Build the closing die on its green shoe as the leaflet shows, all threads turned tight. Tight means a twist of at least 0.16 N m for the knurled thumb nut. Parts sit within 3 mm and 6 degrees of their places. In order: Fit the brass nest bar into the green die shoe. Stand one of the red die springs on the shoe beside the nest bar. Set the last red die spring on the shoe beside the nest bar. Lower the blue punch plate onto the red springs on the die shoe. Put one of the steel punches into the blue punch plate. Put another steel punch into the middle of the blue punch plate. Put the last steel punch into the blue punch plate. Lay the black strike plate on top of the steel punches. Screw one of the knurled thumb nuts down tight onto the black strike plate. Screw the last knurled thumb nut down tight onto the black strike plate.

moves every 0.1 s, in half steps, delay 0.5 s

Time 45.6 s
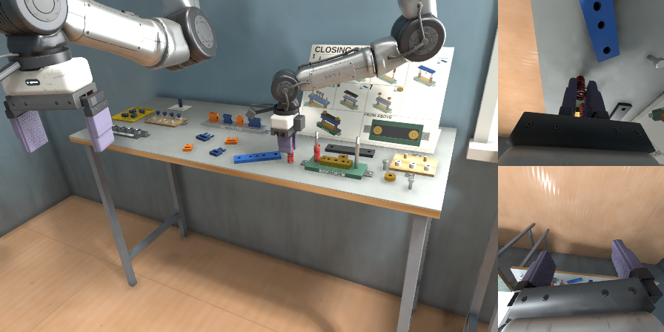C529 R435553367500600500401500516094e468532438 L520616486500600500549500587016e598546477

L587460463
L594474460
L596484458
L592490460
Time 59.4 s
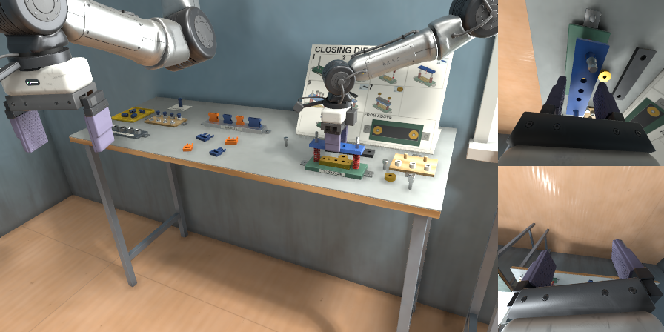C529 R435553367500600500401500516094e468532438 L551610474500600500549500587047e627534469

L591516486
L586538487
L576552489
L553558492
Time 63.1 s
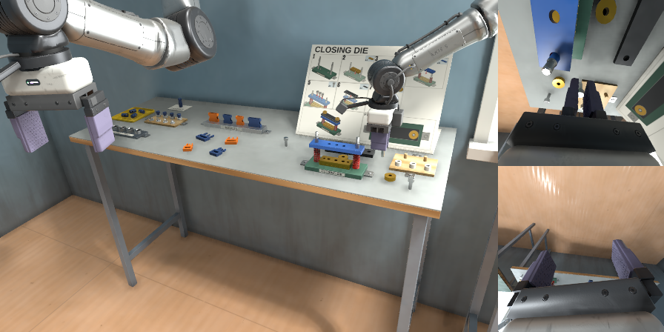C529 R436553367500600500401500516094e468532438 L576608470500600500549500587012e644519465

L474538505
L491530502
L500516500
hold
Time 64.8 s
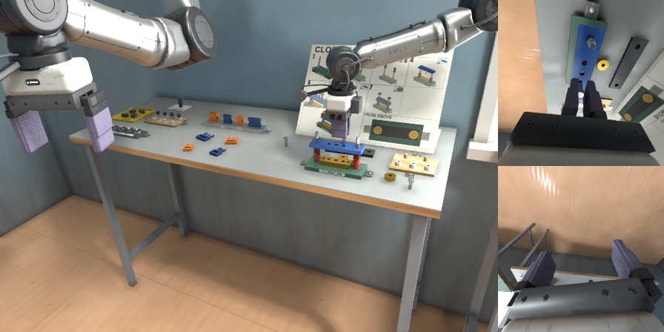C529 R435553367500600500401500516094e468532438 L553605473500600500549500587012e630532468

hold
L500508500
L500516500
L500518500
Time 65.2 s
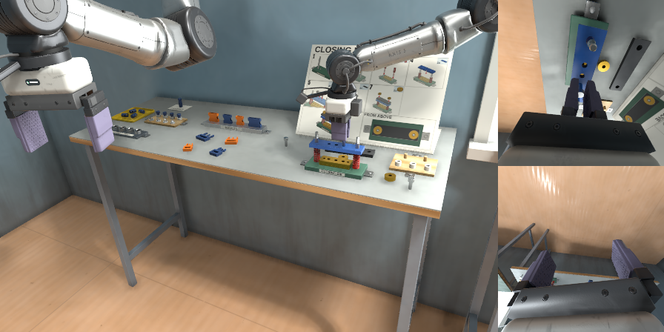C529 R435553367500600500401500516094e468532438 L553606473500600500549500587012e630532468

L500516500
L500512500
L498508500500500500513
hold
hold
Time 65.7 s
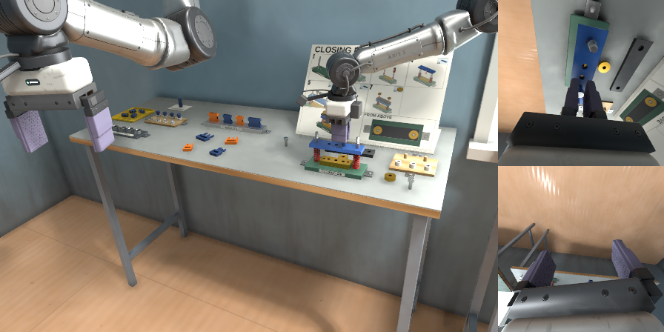C529 R435553367500600500401500516094e468532438 L553608473500600500549500587012e629533468

hold
hold
hold
hold
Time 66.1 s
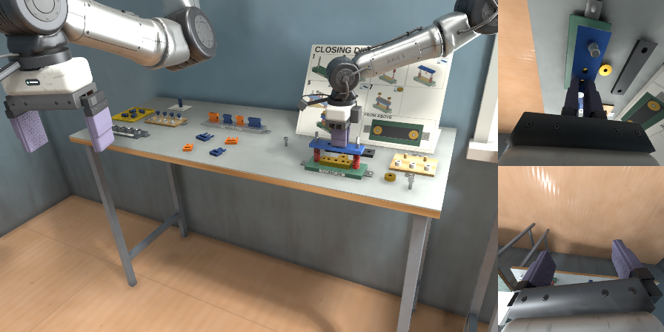C529 R436553367500600500401500516094e468531438 L553610473501600500549500587012e628533469

hold
L500482500
L502464498
L512446492
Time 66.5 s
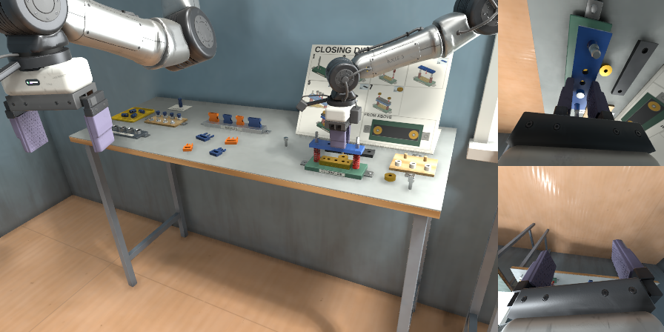C529 R436553367500600500401500516094e468532438 L553611473501600500549500587025e628533469

L524442480500500500513e535474481
L547468459e545464468
L567502440e550454463
L580524431e550450463
L584530429e546448465
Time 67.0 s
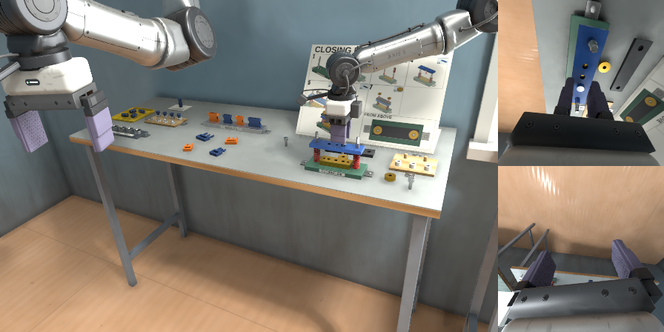C529 R435553367500600500401500516094e468532438 L554604472500600500549500587025e631531468

L584532429
L581532431
L570538439
L554540454
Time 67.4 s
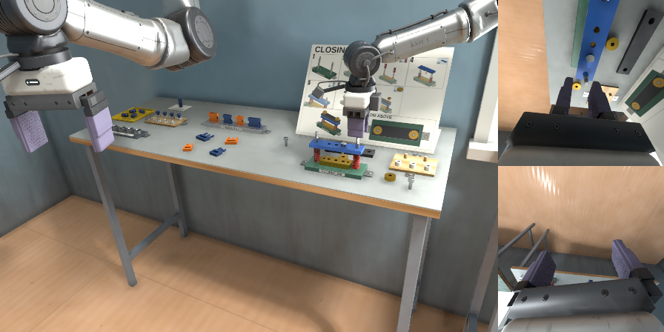C529 R436553367500600500401500516094e468531438 L566602462501600500549500587037e641522461

L530536473
L512528490
L500516500
L500506502
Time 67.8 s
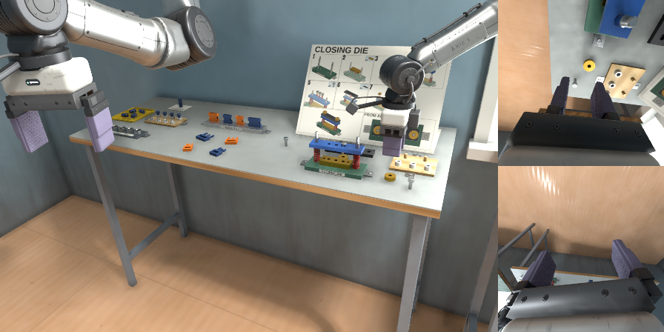C529 R436553367500600500401500516094e468531438 L583609447500600500549500587038e648514455

hold
hold
hold
hold
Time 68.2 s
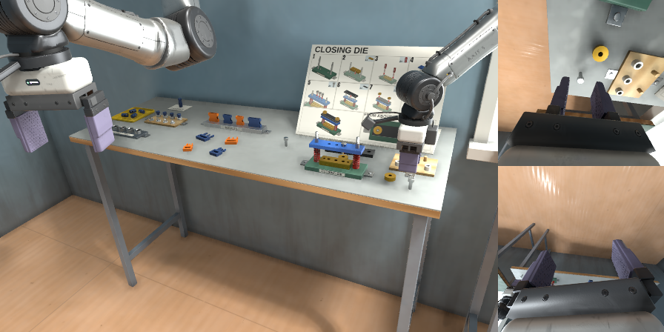C529 R435553367500600500401500516094e468531438 L587615444500600500549500587038e647514454

hold
L500508500500500500490
L500518500
L498528500
L498532500
L500528500
L500518500
L500510500
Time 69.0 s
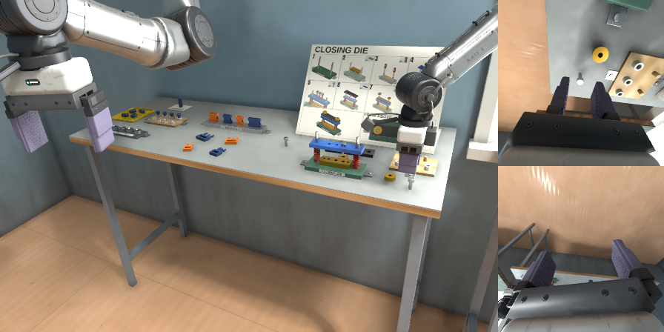C529 R436553367500600500401500516094e468531438 L587616444501600500549500587038e646515454

L500506500500500502472
hold
L502502500
L500502500
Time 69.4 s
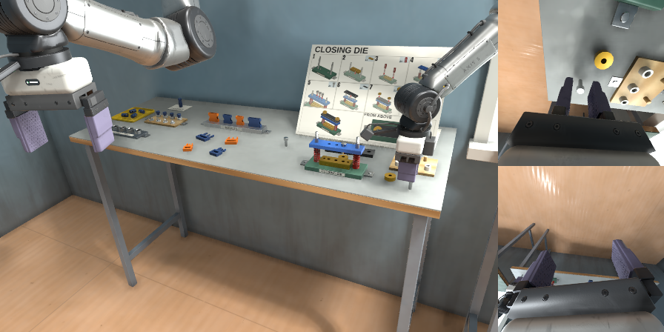C529 R435553367500600500401500516094e468531438 L587622444501600500549500587028e643518455

hold
hold
L500486500
L497468504
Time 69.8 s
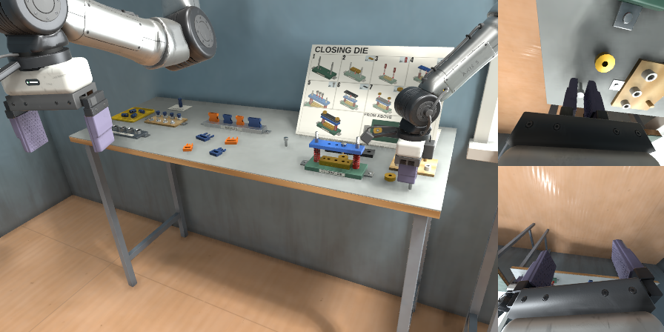C529 R436553367500600500401500516094e468531438 L587623444500600500549500587013e643518455

L483446515
L463430529
L446428544
L436436552
L427446559
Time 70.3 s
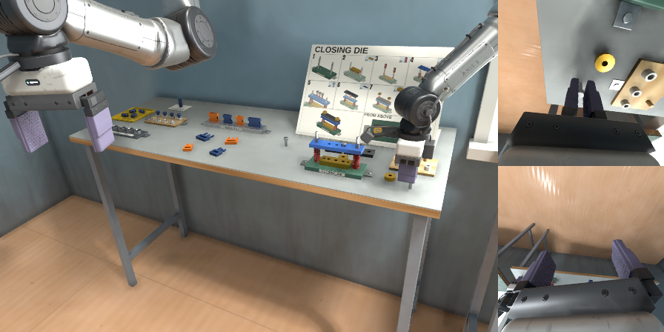C529 R435553367500600500401500516094e468531438 L587621444500600500549500587012e645517455

L424452562498500502500
L424456564
L424460564
L422474564
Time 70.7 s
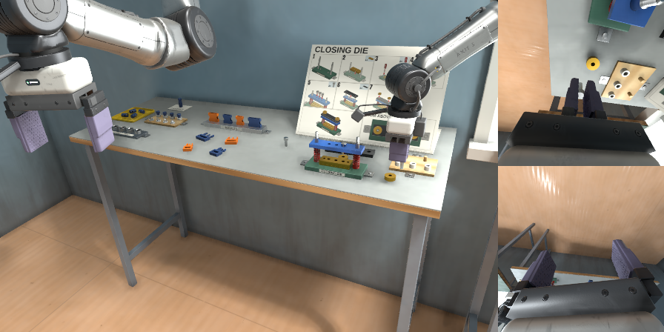C529 R436553367500600500401500516094e468531438 L579608451500600500549500587012e646516457

L427492559
L446522544
L468542526500500502500
L487542512
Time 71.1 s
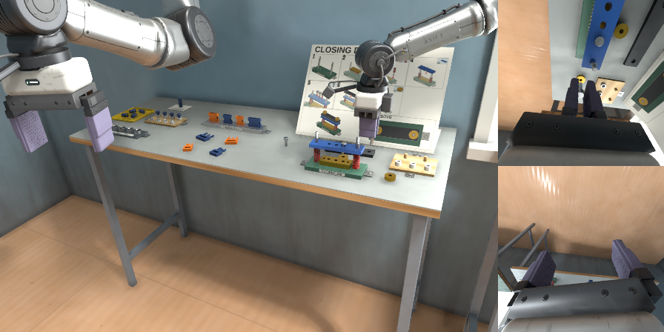C529 R436553367500600500401500516094e468531438 L563597464499600499549502587012e639524464

L497530504
L500516500
hold
hold
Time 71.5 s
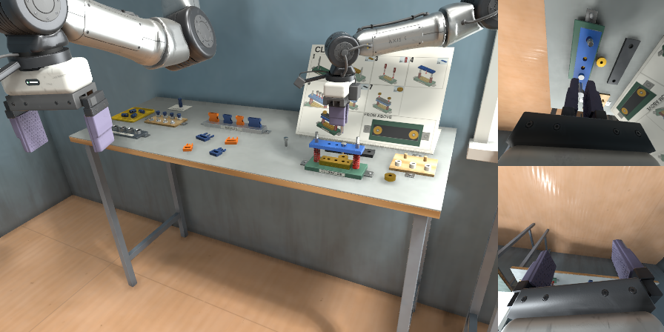C529 R435553367500600500401500516094e468531438 L550598474499600498549502587012e629533470

hold
hold
hold
hold
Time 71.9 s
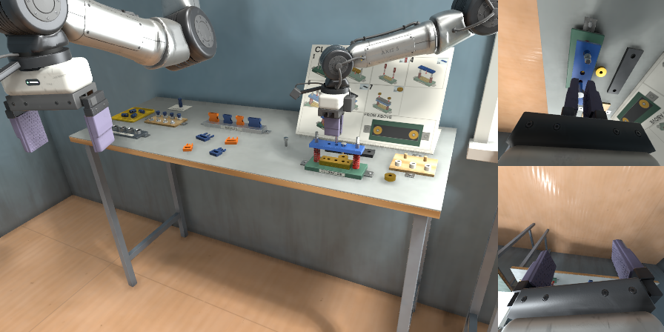C529 R436553367500600500401500516094e468531438 L549604475498600498549502587012e627533470

L500502500
L500506500
L498508500
L498508500e495504493
L500508500
L500506500
hold
L500500500
hold
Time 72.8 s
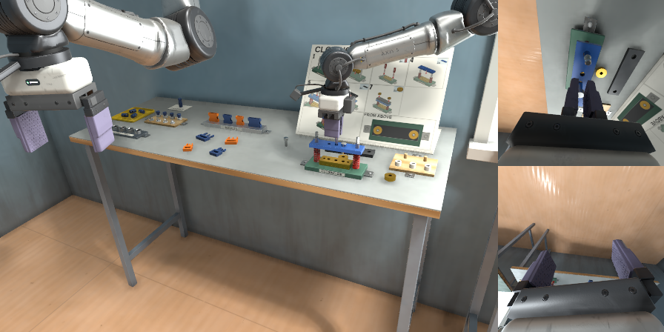C529 R436553367500600500401500516094e468531438 L549605475498600498549502587012e627534470

hold
L500508500
L500516500
L500520500
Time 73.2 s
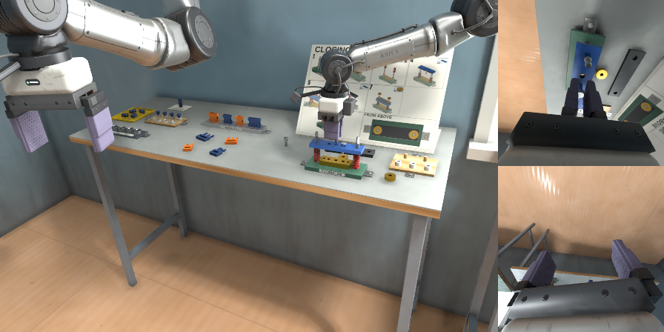C529 R435553367500600500401500516094e468532438 L549606475498600498549502587012e627534470

L500518500
L500512500
L500508500498500500513
hold
hold
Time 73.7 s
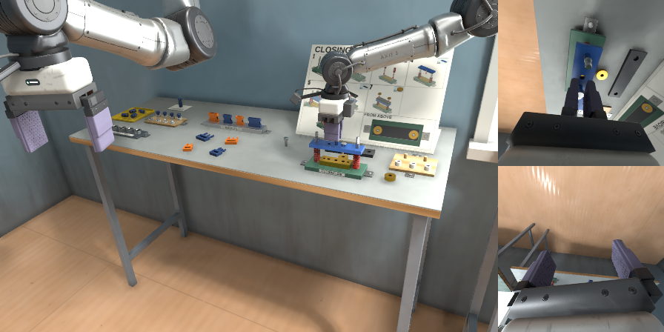C529 R435553367500600500401500516094e468532438 L549608475498600498549502587012e626534470

hold
hold
hold
hold
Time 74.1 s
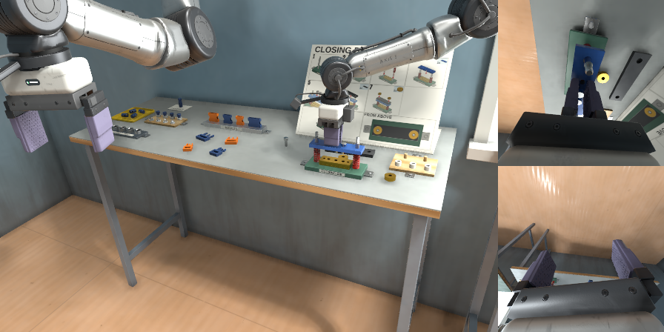C529 R436553367500600500401500516094e468531438 L549610475498600498549503587012e625535470

hold
L500486500
L498470502
L492454511
L483450523502500498513
L465464550
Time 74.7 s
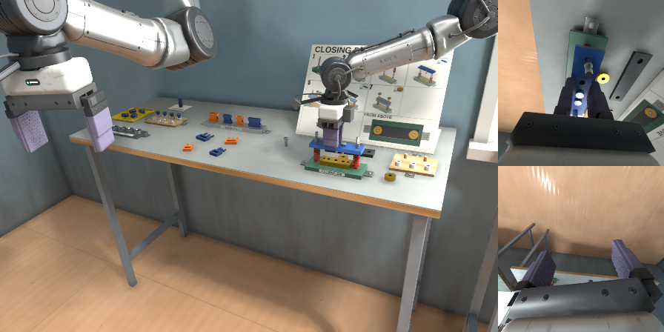C529 R435553367500600500401500516094e468532438 L549611475498600498549503587025e625535470

L451488572
L442508586
L442518586
L442522584
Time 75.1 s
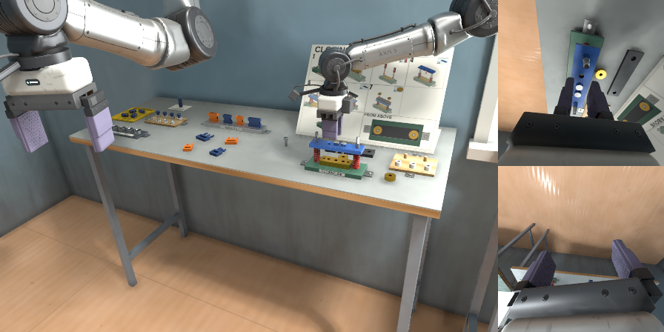C529 R436553367500600500401500516094e468532438 L547602478499600498549502587025e626534471

L442524582502500498500
L442526582
L445528579
L456534566e442508533
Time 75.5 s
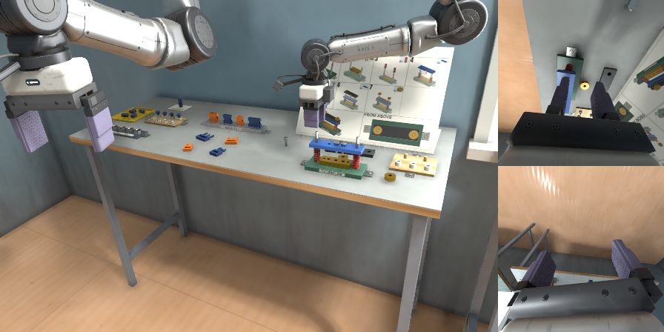C529 R435553367500600500401500516094e468532438 L536602494499600499549502587038e615540482

L467536550
L480532527
L491524513
hold
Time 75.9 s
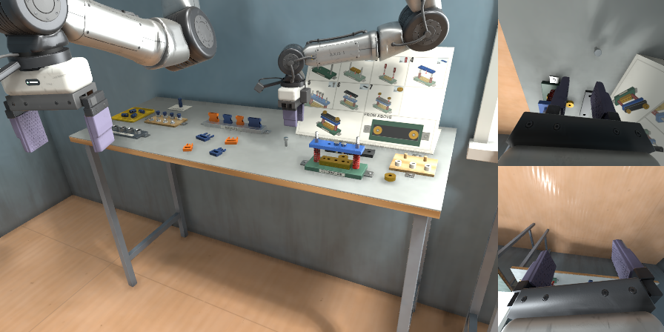C529 R435553367500600500401500516094e468532438 L523608511500600499549500587038e601543493

L500504500
hold
hold
hold
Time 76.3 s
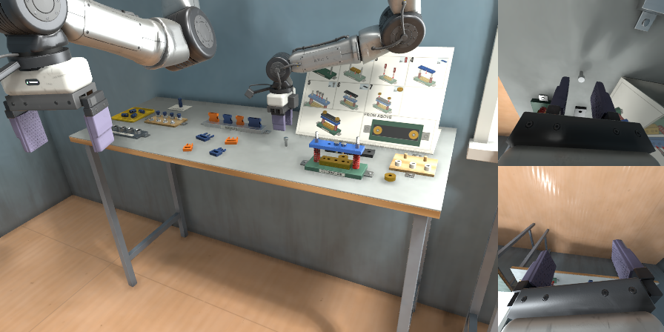C529 R435553367500600500401500516094e468531438 L518615518500600499549500587038e593544496

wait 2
L502508500500500500490
L502518500
L500528498
L500532498
L500528500
L500518502
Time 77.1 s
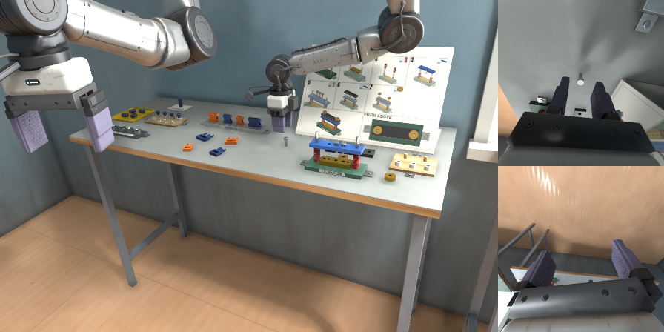C529 R435553367500600500401500516094e468531438 L518615518500600500549500587038e593544496

L500510500
L500506500500500500472
L500504500
hold
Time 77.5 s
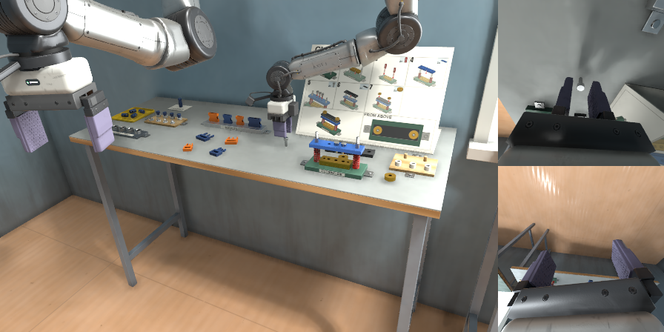C529 R435553367500600500401500516094e468532438 L519621518500600500549500587028e591544496

L500502500
hold
hold
hold
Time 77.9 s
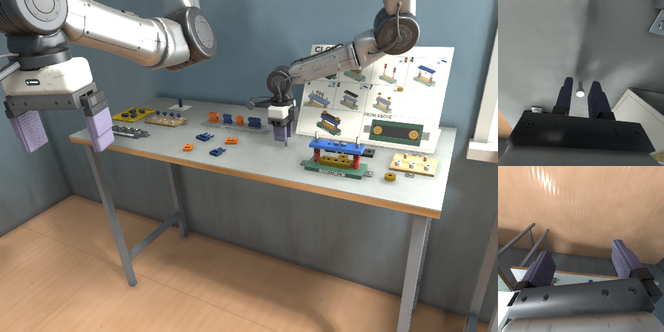C529 R436553367500600500401500516094e468531438 L519623518500600500549500587028e590544496

hold
hold
L500484498
L503464495
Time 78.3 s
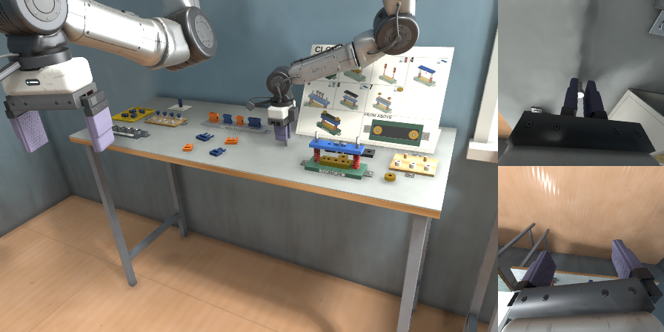C529 R435553367500600500401500516094e468531438 L519624518500600500549500587013e590544496

L517442475
L532432452
L546436426
L552448415e568490445
L556456407498500500500e570488439
L558462406e567482440
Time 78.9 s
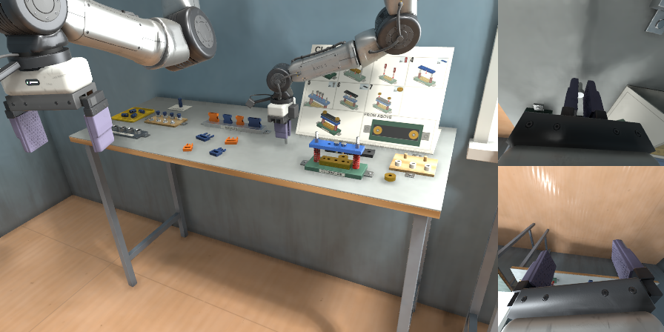C529 R435553367500600500401500516094e468532438 L519619517500600500549500587013e594544495

L558466408e567478442
L555472411
L546492424498500502500
L536512444
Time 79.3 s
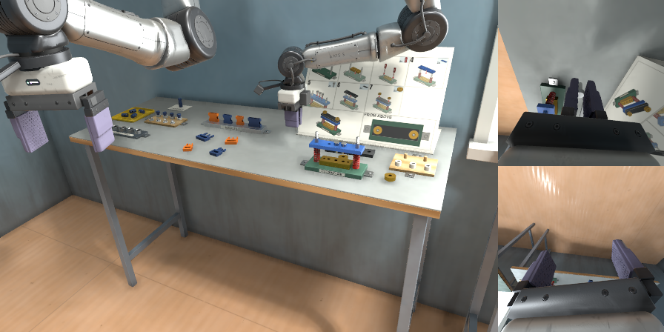C529 R435553367500600500401500516094e468531438 L529606502500600500549500587013e609542485

L521522469
L506524489
L498516500
L498506500
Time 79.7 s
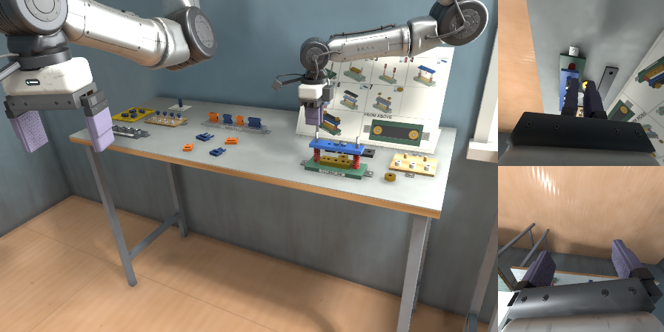C529 R436553367500600500401500516094e468531438 L541599483500600499549501587013e622537474

hold
hold
hold
hold
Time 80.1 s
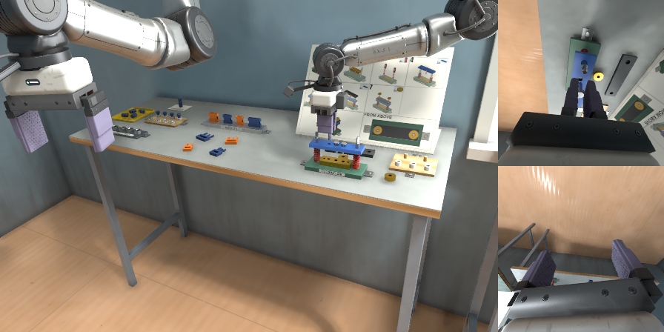C529 R435553367500600500401500516094e468531438 L545604478499600498549502587013e623536472

hold
L500502502
L500506502
L500508502
L500510500
L500508500
L500506500
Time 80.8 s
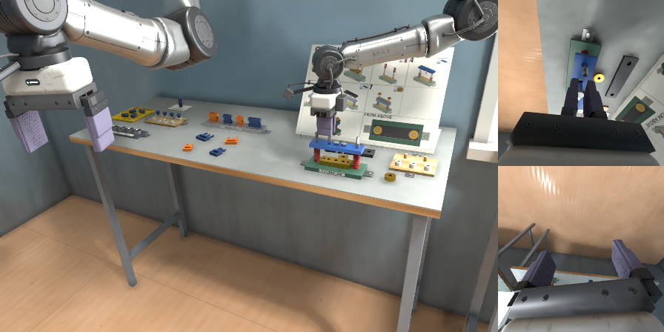C529 R436553367500600500401500516094e468531438 L545604478499600498549502587013e623536472

hold
hold
hold
L500508500
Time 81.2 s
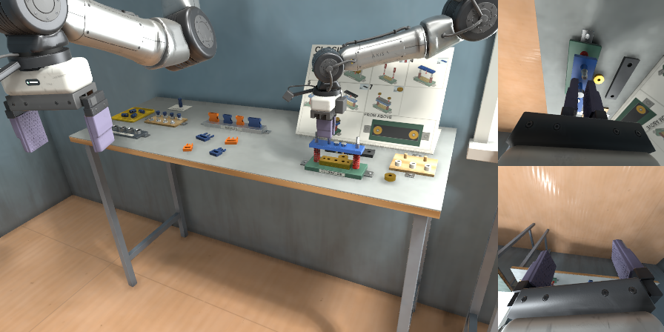C529 R435553367500600500401500516094e468531438 L544606478499600498549502587013e623536472

L500516500
L500518500
L500516500
L500512500
L500508500500498500513
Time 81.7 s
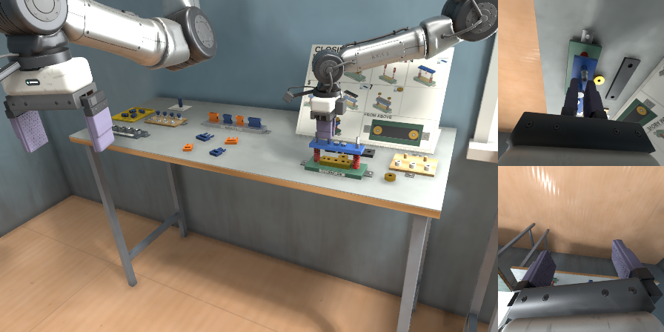C529 R436553367500600500401500516094e468531438 L544607478499600498549502587013e623536472

hold
L500502500500500500500
hold
hold
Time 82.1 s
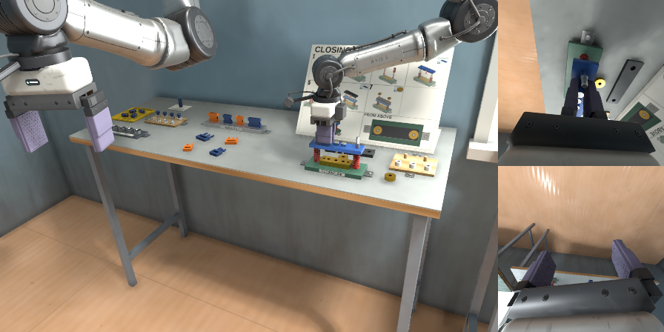C529 R436553367500600500401500516094e468531438 L545610478499600498549502587013e622537472

hold
hold
hold
L500484500
